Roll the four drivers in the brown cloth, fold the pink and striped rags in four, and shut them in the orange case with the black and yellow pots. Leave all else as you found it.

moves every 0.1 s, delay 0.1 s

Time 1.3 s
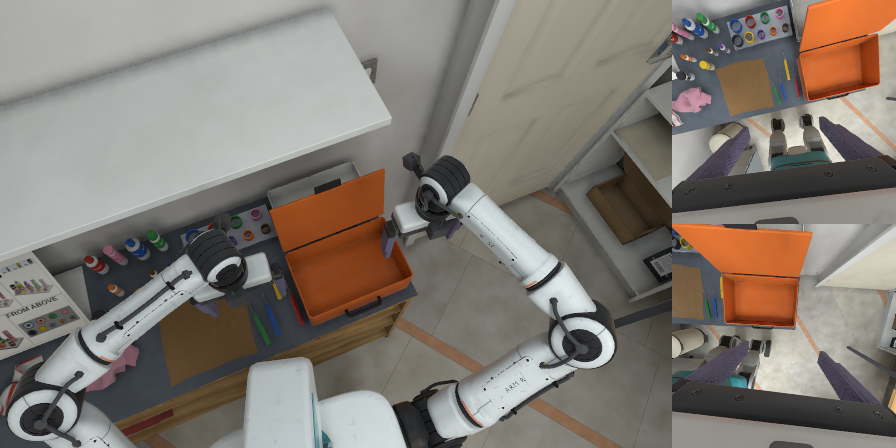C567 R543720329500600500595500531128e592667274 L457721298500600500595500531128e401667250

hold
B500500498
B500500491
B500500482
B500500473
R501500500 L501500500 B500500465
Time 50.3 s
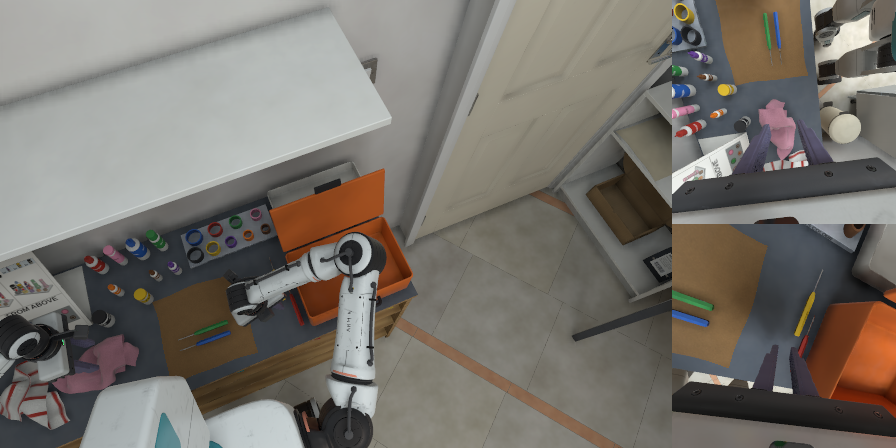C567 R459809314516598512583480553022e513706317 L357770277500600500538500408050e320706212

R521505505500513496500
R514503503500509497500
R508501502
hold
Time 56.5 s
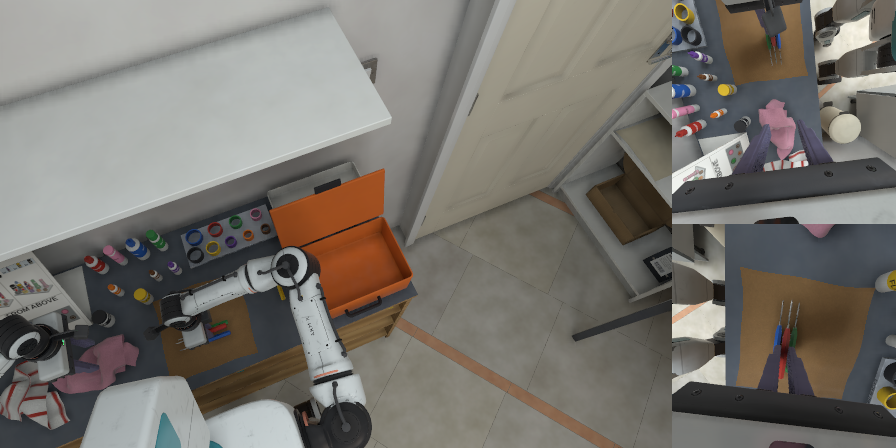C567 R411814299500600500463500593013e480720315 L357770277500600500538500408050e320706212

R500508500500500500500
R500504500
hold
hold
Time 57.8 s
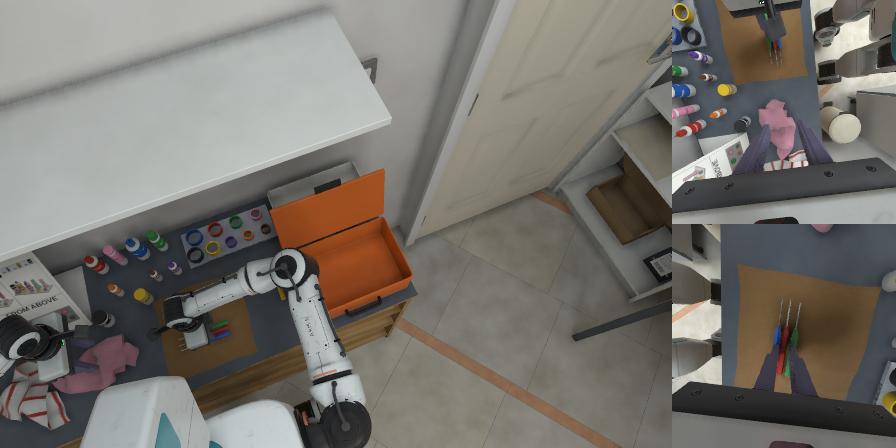C567 R411817299500600500463500593019e479722315 L357770277500600500538500408050e320706212

R500487500
R500486500500503500500
R501488500500506500500
R504492502500511499500
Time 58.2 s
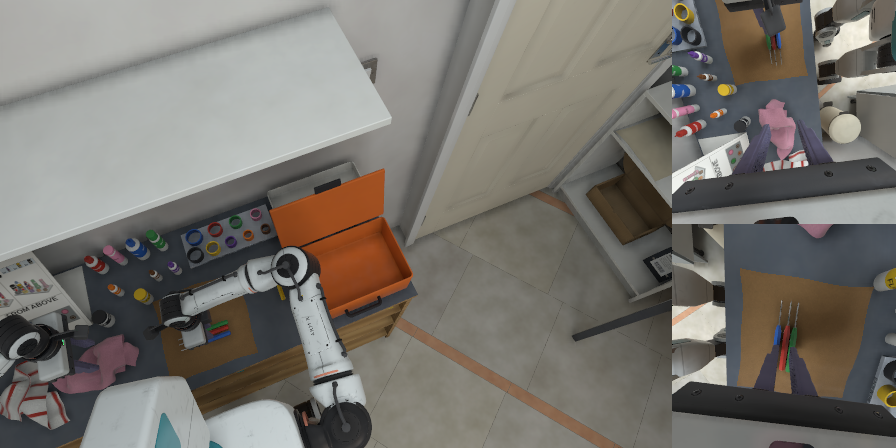C567 R411812299500600500466500594019e480720315 L357770277500600500538500408050e320706212

R507495503500516499503
R510497505500517500500
R513497506500517500505e513492503
R516498507500517500500
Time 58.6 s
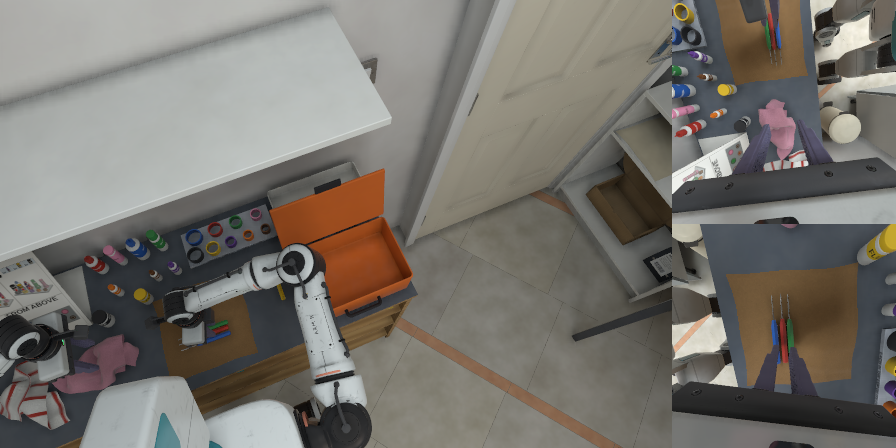C567 R414810300500600500488500599024e483718316 L357770277500600500538500408050e320706212

R518498508500518500500
R520498510500518500500
R521499511500517500500
R522499510500517500500
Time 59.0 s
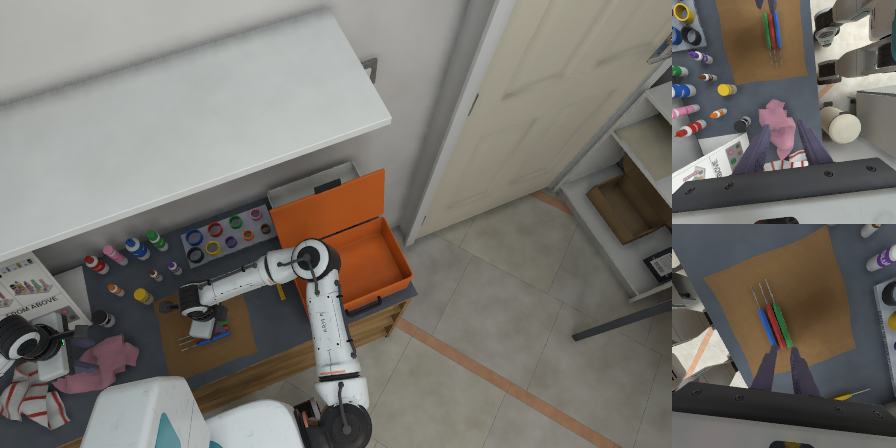C567 R422809304500600500515500599024e491716317 L357770277500600500538500408050e320707211

R522499510500517499504
R521500511500517499500
R520501511500517500500
R520500512501517500500e520496500
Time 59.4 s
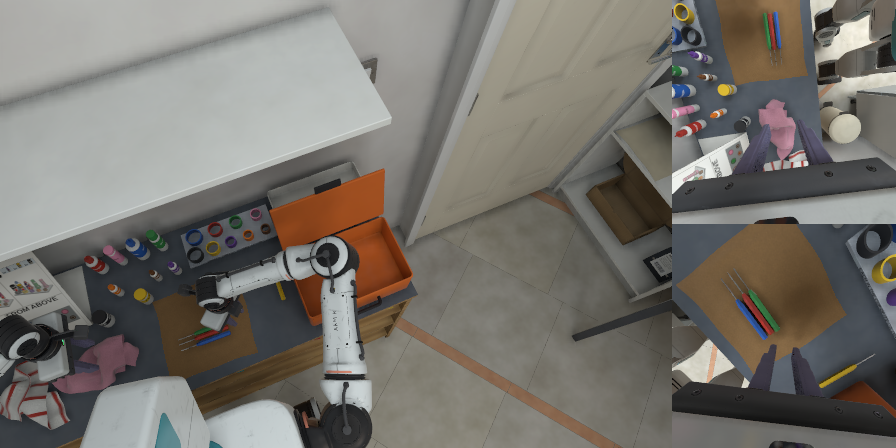C567 R432809309500600500540500592028e500715319 L357770277500600500538500408050e320707211

R519500513501517501500e519495499
R519502514501517501500
R520503515501517501500
R520503516501517501500
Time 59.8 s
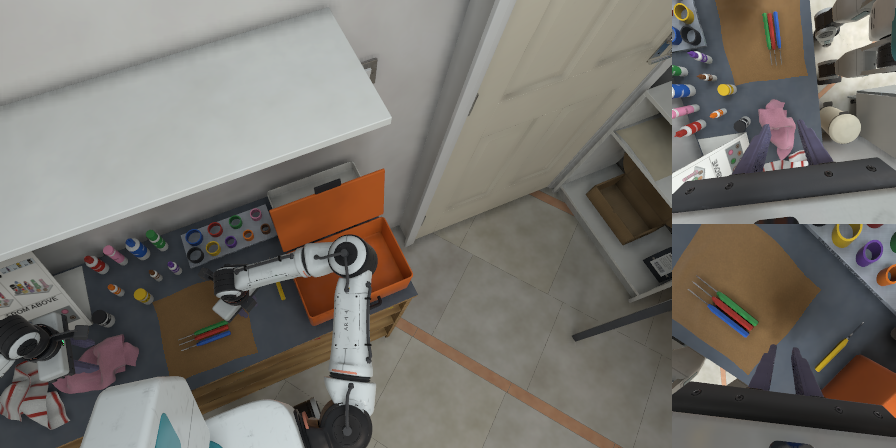C567 R440810315499600502563500578028e509714319 L357770277500600500538500408050e320707211

R521503517501517501500
R521504519501517501500
R521505520502517501500
R522506521502517500500e518499496
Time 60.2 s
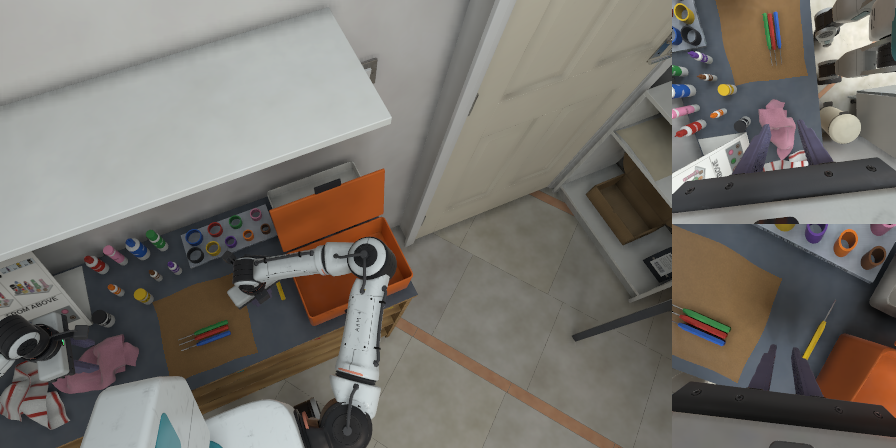C567 R449811323497600504581500559028e519715318 L357770277500600500538500408050e320707211

R522506520501517500500
R517504517501513501500
R512503511501509501500
R506502506
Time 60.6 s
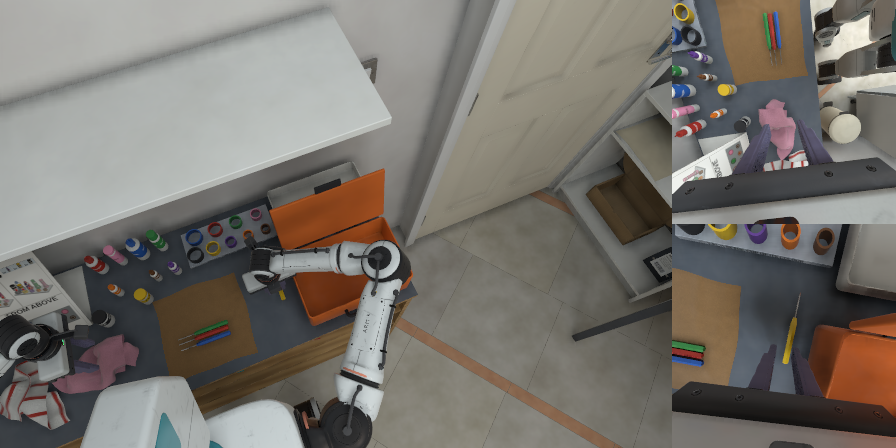C567 R457813331497600506592500540028e526715316 L357770277500600500538500408050e320707211

R502501502
hold
hold
R499502503500501500500
R499505506
